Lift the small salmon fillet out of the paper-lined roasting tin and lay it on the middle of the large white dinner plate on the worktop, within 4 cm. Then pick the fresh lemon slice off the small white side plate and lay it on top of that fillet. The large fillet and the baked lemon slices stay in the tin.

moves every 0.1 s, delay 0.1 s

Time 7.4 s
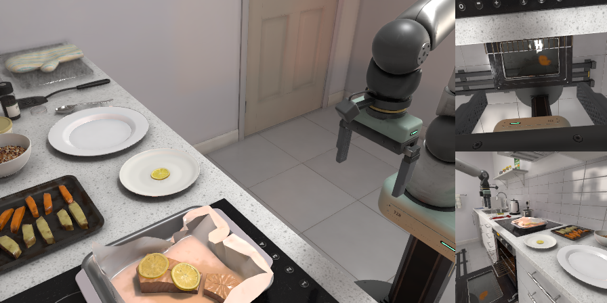C533 R562608394500600500441500581110e629530451

hold
R497501499500502500500
R493502497500505500493
R485505494500509500500
R478507491500514500495
R474508489500517500500
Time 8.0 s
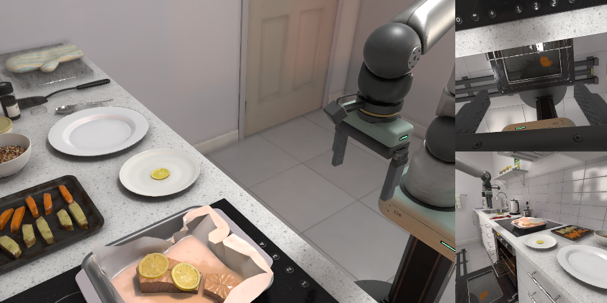C533 R557610392500600500450500587098e626530449

R473508489500517500495
R473508489500518500500
R472508489500518500494
R472508489500517501500
R473508489500517501495
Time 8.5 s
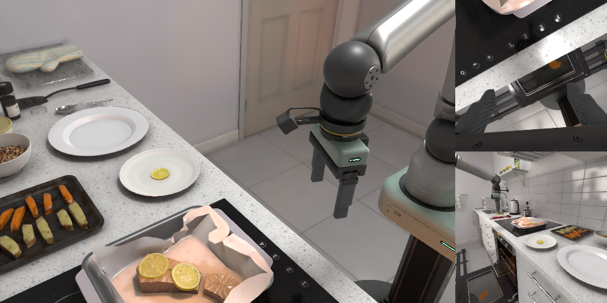C533 R542614385500600500482500598087e613533438

R473508489500518500500
R472509489500518500495
R472509489499517501500
R473508489499517501495
R473508490500518500500
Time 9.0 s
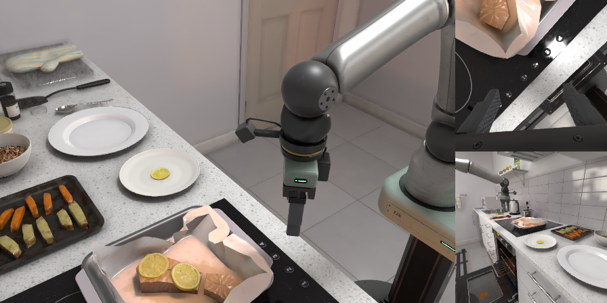C533 R527619379500600500516500599072e601539428

R473509489500518500495
R473508488500517500500
R473508489500517501495
R473509489500518501500
R474508489500517500500
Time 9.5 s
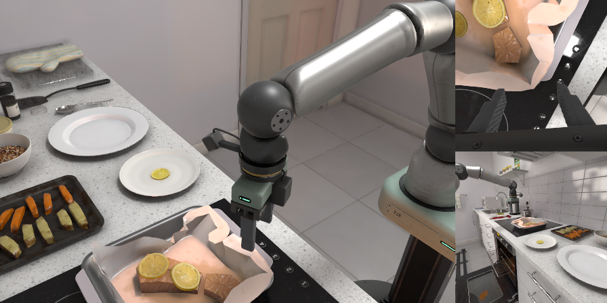C533 R511624372500600500549500587062e589548418

R477507491500514500500
R484505494499510500500
R492502497499506501500
R497500499500502501497
R500500500
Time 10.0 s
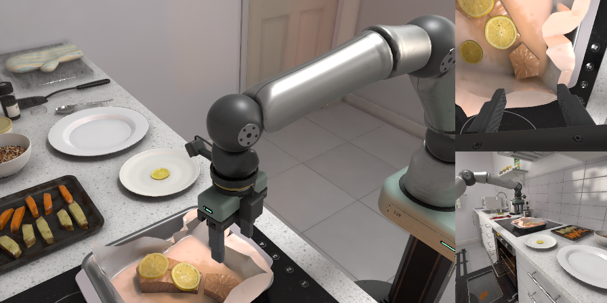C533 R503626368500600500566500576061e581556413

hold
hold
hold
R499504499
R498509499
R497518499
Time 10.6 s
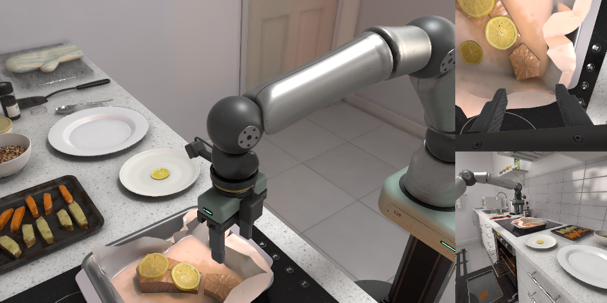C533 R502628368500600500565500576059e581557412

R497525499
R496531498500499500500
R496534499
R496532499
R498526499
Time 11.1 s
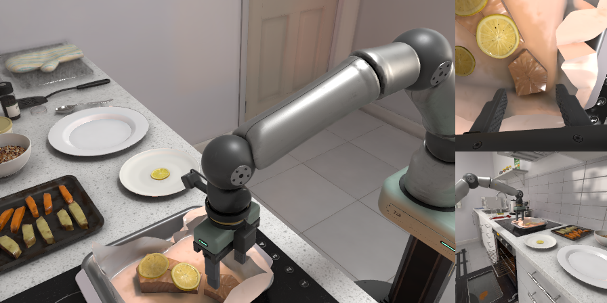C533 R500643368500600500565500576059e577561410

R499521500
R500518500
R500514500
R500510500
hold
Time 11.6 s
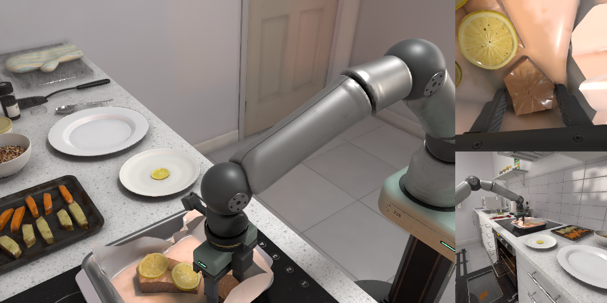C533 R500654367500600500565500576059e575564408

R500501500
R500500500500500500497
hold
hold
R500500500500500500497
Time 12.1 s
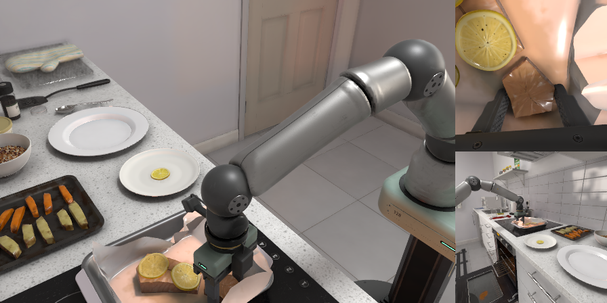C533 R500654367500600500565500576056e575565408

hold
R500500500500500500497
hold
R500500500500500500497
hold
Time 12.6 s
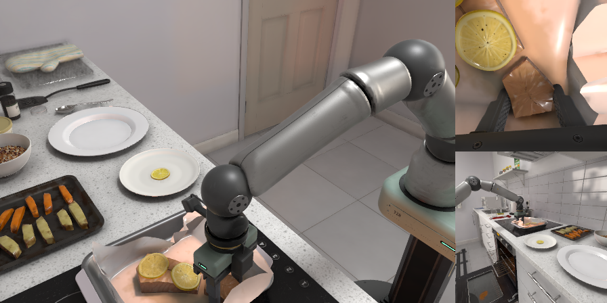C533 R500654367500600500565500576048e575565408

R500500500500500500497
hold
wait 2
R499496501
R499491501
R498482502
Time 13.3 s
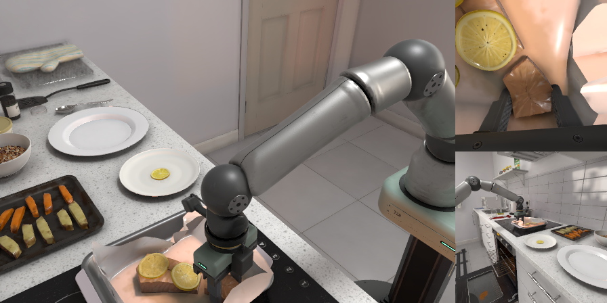C533 R500654368500600500565500576045e575565408

R498475503
R498468504
R498464503
R498465503
R498469502
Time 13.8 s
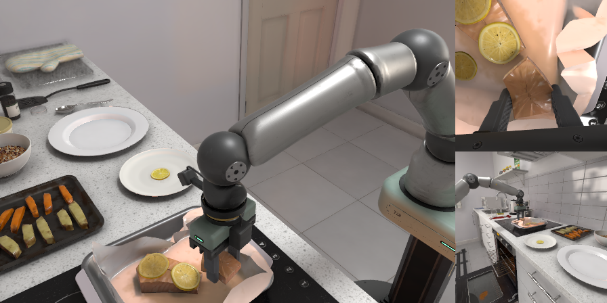C533 R499639369500600500565500576045e577561411

R499478501
R500487501
hold
R500499500500500500497
R500500499500500500496
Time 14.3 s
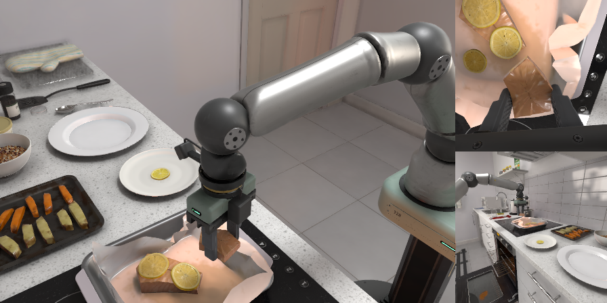C533 R498628370500600500565500576045e578559412

hold
R500500500
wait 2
B500497500
B500490500
B500479500
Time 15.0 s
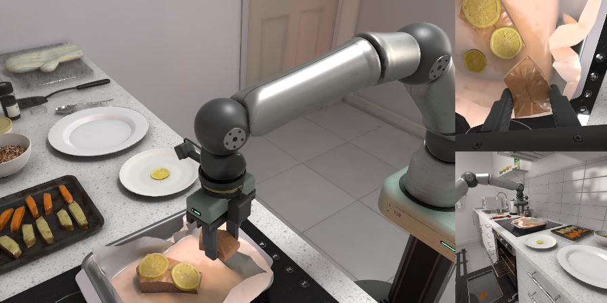C533 R498628370500600500565500576042e577559413

B500468500
B500459500
B500451499
B500444499
B500439500
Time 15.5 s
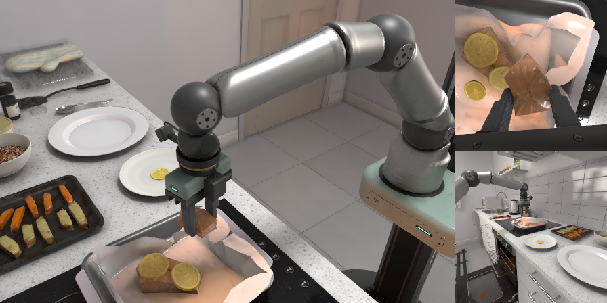C533 R487628385500600500565500576042e566559428

B500436500
B500436500
B500437499
B500439499
B500443500
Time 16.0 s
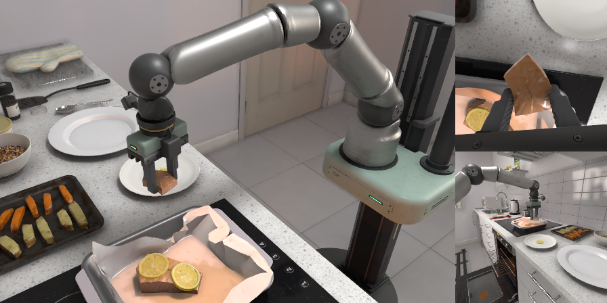C533 R466628414500600500565500576042e545559456

B500450500
B500458500
B500467500
B500477500
B500487500
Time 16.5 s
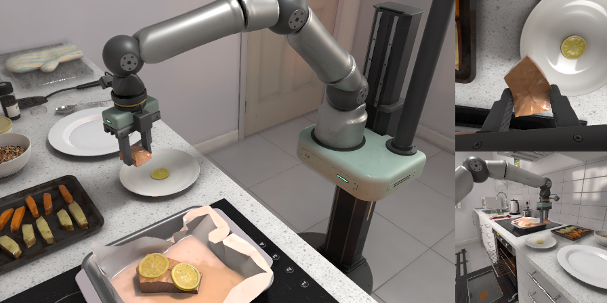C533 R450628436500600500565500576042e530559478

hold
hold
hold
hold
hold
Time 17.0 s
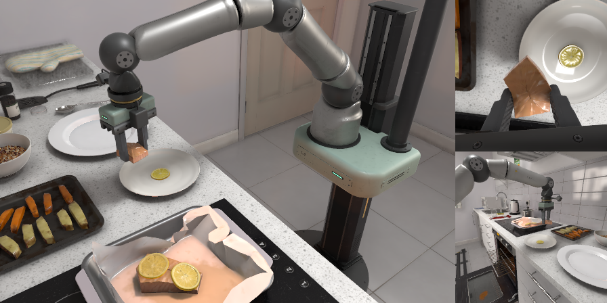C533 R448628438500600500565500576042e528559480

hold
R498501504
R495501509
R490502517
R486504524
